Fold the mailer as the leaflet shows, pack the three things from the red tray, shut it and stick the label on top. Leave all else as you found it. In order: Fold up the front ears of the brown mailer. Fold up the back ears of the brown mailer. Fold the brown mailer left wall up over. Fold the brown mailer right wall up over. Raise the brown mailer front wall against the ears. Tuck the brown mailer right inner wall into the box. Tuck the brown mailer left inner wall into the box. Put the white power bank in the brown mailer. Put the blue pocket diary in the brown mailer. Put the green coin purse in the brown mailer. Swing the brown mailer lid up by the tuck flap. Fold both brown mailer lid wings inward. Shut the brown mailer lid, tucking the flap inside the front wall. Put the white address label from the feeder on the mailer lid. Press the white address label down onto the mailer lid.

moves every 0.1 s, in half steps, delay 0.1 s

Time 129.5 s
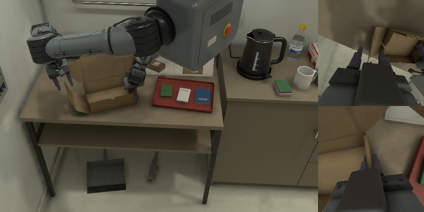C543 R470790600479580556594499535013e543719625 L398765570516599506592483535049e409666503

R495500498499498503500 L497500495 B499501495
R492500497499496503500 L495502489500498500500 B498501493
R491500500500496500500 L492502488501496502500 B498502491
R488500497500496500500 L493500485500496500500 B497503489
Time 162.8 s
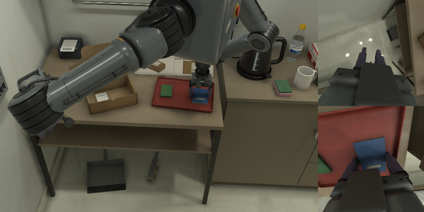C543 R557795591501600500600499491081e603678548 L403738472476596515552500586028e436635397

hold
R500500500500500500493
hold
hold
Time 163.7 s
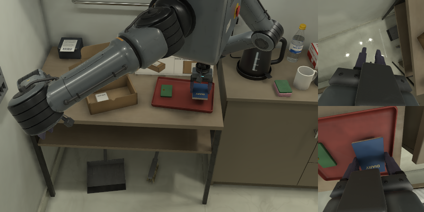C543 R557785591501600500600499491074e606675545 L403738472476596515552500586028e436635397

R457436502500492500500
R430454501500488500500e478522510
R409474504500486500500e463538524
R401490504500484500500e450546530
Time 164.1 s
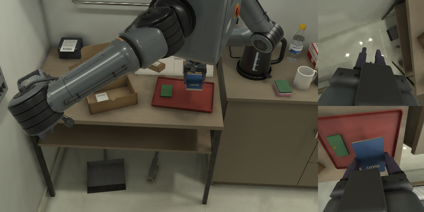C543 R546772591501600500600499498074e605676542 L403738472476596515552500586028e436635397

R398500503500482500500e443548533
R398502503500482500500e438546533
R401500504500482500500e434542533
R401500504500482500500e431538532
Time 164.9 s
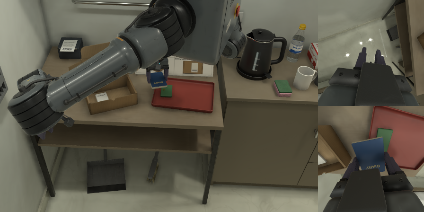C543 R501772593501600500597499524074e577694557 L403738472476596515551500586028e436635397

R400500498500484500500e423516533
R400500493500488500500
R400500489501492502500
R402500483
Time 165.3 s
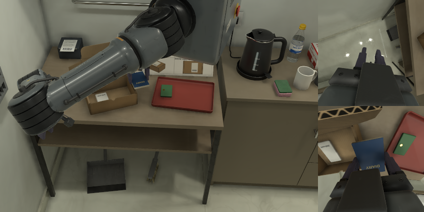C543 R478772592501600500594499534074e559697565 L403738472476596515551500586028e436635397

R406506477500498500500
R411516475
R444542484
R480568494
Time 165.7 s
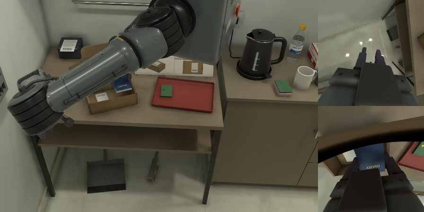C543 R458775587501600500593499536074e542697571 L403738472475596515551500586028e436635397

R499582498
R502580499
R500560500
R501538502
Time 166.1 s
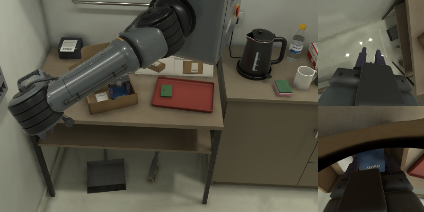C543 R457792587501600500593499536074e534695576 L403738472476596515551500586028e436635397

R503518501
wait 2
R502502499500500500510
R502502499500500500509
hold
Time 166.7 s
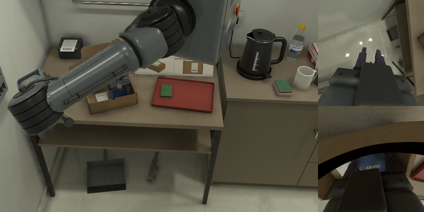C543 R457795587501600500593499536074e532694577 L403738472476596515552500586028e436635397

hold
hold
hold
R499482498
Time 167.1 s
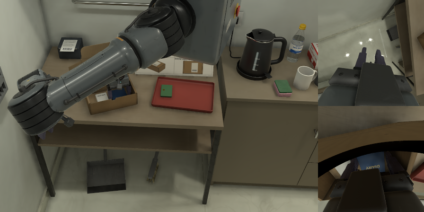C543 R457796587501600500593499536083e532694577 L403738472476596515552500586028e436635397

R499448498e526506499
R502424499e534508493
R503416503
R521428503500504500492
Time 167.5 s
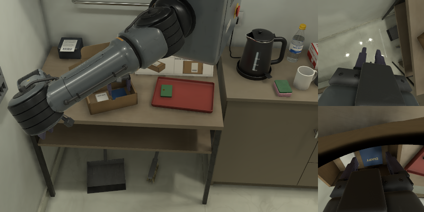C543 R457783587501600501593499536083e537695576 L403738472476596515552500586028e436635397

R553446506500512500500
R581468509499516498500
R595486511499520498500
R598494512500520500500
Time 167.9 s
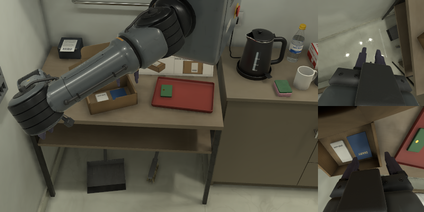C543 R470773589500600500596500527075e549698568 L403738472476596515552500586028e436635397

R601496513500520500500
R600496511500520500500
R600498511500520500500e572486465
R600498511499522498500e566482465
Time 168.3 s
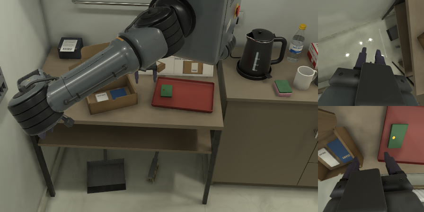C543 R492772591500600500599500512075e568696559 L403738472476596515552500586028e436635397

R598496512501522497500e560478459
R585512513502518499500e555478477
R566540518500512500500e546484514
R539560522500508500500
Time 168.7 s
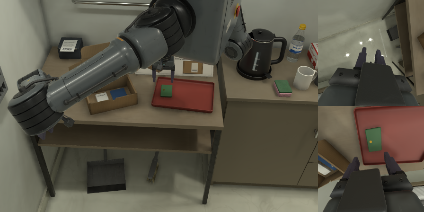C543 R513774594501600500600499497075e581692551 L403738472476596515552500586028e436635397

R514568520
R503556512
R501526506
hold
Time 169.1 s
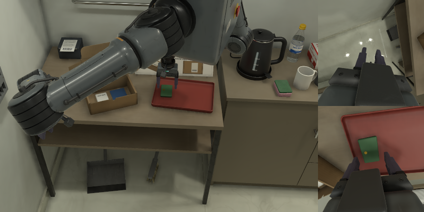C543 R516786598501600500600499494075e584691560 L403738472476596515551500586028e436635397

hold
hold
hold
R500520504
R500538509
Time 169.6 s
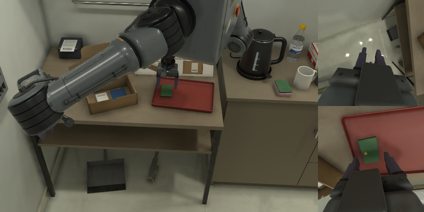C543 R516787598501600500600499494075e584691561 L403738472476596515552500586028e436635397

R502540508
R502534504
R500520500
hold
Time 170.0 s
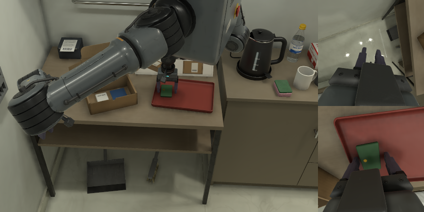C543 R516795599501600500600499494075e582692565 L403738472476596515552500586028e436635397

hold
R500500500500500500493
hold
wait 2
R500500500500500500493
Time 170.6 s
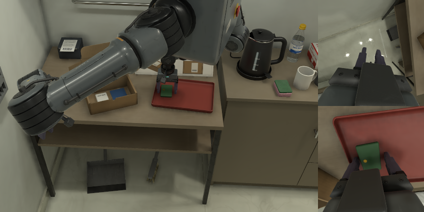C543 R516795599501600500600499494070e582692565 L403738472476596515552500586028e436635397

hold
R500500500500500500493
hold
R500500500500500500493
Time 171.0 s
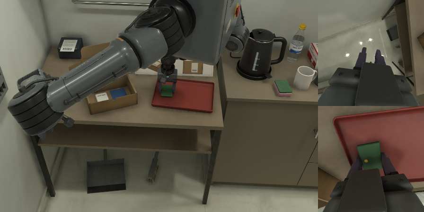C543 R516795599501600500600499494057e582692565 L403738472476596515552500586028e436635397

hold
hold
hold
R500464500500500500493
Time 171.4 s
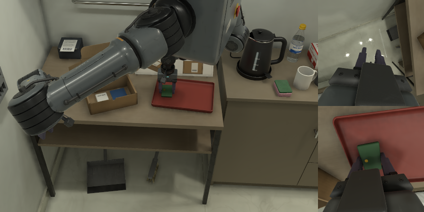C543 R516795599501600500600499494055e582692565 L403738472476596515552500586028e436635397

R498426501500500500504
R495416498500498500500
R483420497500494500500e489504461
R457434493499486498504e465514477
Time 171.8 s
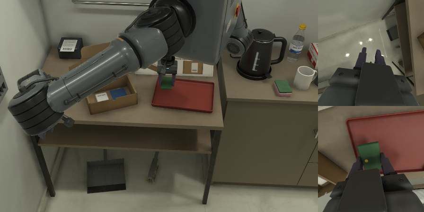C543 R515780599500600500600500496054e584691558 L403738472476596515552500586028e436635397

R430452491499476498500
R407474485500468500500
R399492482500466500500
R400500484500470500500
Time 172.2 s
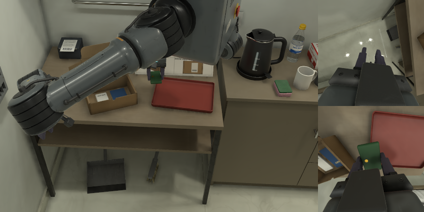C543 R499772596501600501599499515054e574695557 L403738472476596515551500586028e436635397

R398500485498472501500
R399500481498478501500
R401500477500486500500
R402500475
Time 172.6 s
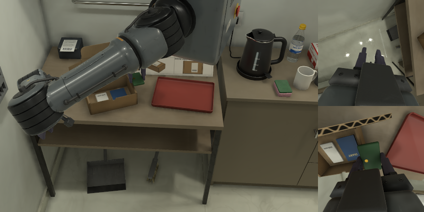C543 R476772592501600500594499534054e557698565 L403738472475596515551500586028e436635397

R405504476500498500500
R427530481
R457558489e456488542
R485576496
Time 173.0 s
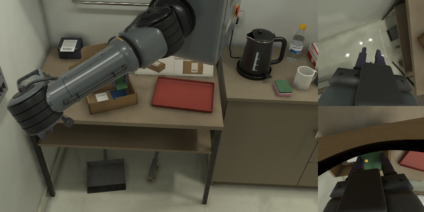C543 R458777588502600500593498536053e541697572 L403738472475596515551500586028e436635397

R497580499
R502562499499500503500
R503540501
R503520501
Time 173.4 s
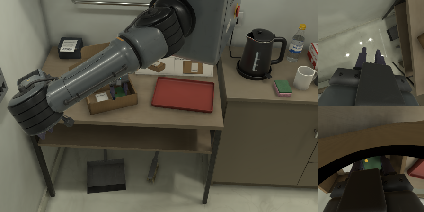C543 R457792587501600500593499536054e534694578 L403738472476596515552500586028e436635397

hold
hold
hold
R502502499500500500510 L509492500497504499472
R500496500500500500509 L518486501497508499500
